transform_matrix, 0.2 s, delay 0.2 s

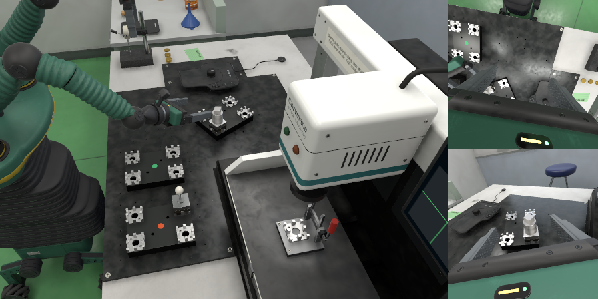R 725 -71 1010, 75 55 -37, 61 -79 6, 110. L 540 133 1231, 0 0 -100, 0 100 0, 110. Base. Camera 678 -1041 1775, 11 70 -71, 99 -15 1
right matrix: 0.257 0.610 0.750 0.725 0.266 -0.790 0.552 -0.071 0.929 0.058 -0.365 1.010; gripper: 0.110
left matrix: -1.000 0.000 -0.002 0.540 0.000 1.000 0.001 0.133 0.002 0.001 -1.000 1.231; gripper: 0.110
base: 0.000 0.000 0.000

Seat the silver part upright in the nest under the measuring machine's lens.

right matrix: 0.294 0.524 0.799 0.747 0.180 -0.852 0.492 -0.058 0.938 -0.001 -0.345 0.952
left matrix: -1.000 0.000 -0.001 0.541 0.000 1.000 0.000 0.133 0.001 0.000 -1.000 1.231
